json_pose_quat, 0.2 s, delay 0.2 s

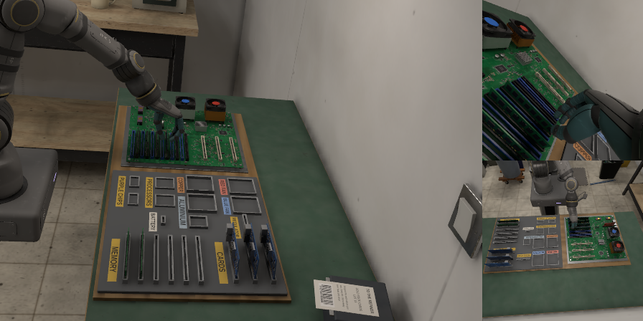R 447 189 81, 0 0 -100, 100 -1 0, 11, tips 12 28 104, 20 51 106, 6 51 106. Base. Camera 381 -1149 798, 17 85 -49, 98 -12 13
{"arm": {"position": [0.447, 0.189, 0.081], "rotation": [0.001, 0.711, 0.704, -0.001], "gripper": 0.011, "thumb": [0.012, 0.028, 0.104], "index": [0.020, 0.051, 0.106], "middle": [0.006, 0.051, 0.106]}, "base": [0.000, 0.000, 0.000]}

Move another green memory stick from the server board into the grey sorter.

{"arm": {"position": [0.451, 0.238, 0.074], "rotation": [0.000, 0.707, 0.707, -0.002]}}
